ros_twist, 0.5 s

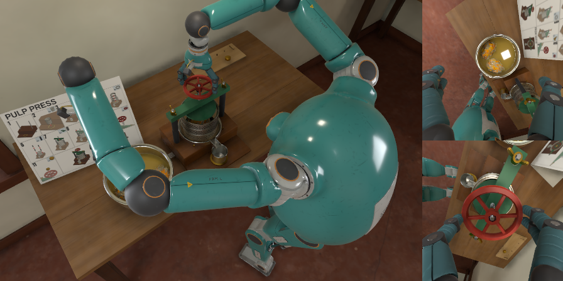R 464 43 326, 0 1 -100, 97 25 0, 101, tips 0 -61 146, 12 57 147, -12 58 147. L 498 405 391, 0 0 -100, 71 -70 0, 126, tips 0 88 137, 12 -87 139, -12 -87 139. Base. Camera -26 619 1104, 33 -45 -83, -79 -62 2

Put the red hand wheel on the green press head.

right_twist: {linear: {x: 0.001, y: 0.000, z: -0.022}, angular: {x: 0.00, y: 0.00, z: 0.00}}
right_gripper: {position: 0.086}
right_thumb: {thumb_x: 0.000, thumb_y: 0.000, thumb_z: 0.000}
right_index: {index_x: 0.000, index_y: 0.000, index_z: 0.000}
right_middle: {middle_x: 0.000, middle_y: 0.000, middle_z: 0.000}
left_twist: {linear: {x: 0.000, y: 0.000, z: 0.000}, angular: {x: 0.00, y: 0.00, z: 0.00}}
left_gripper: {position: 0.126}
left_thumb: {thumb_x: 0.000, thumb_y: 0.000, thumb_z: 0.000}
left_index: {index_x: 0.000, index_y: 0.000, index_z: 0.000}
left_middle: {middle_x: 0.000, middle_y: 0.000, middle_z: 0.000}
cmd_vel: {linear: {x: 0.000, y: 0.000}, angular: {z: 0.000}}
